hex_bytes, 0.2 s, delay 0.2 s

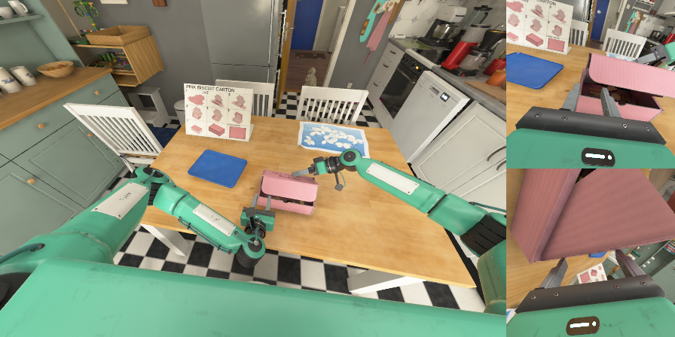R 203 576 475, -80 58 17, -56 -59 -59, 95. L 36 565 340, 20 21 96, 98 -3 -20, 40. Base. Head 6 49. Camera 688, 0 75 66, 100 0 0

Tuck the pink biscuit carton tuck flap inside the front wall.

8017FB7FE8008008002378CA9E87687EA78E82EA27800800800800800
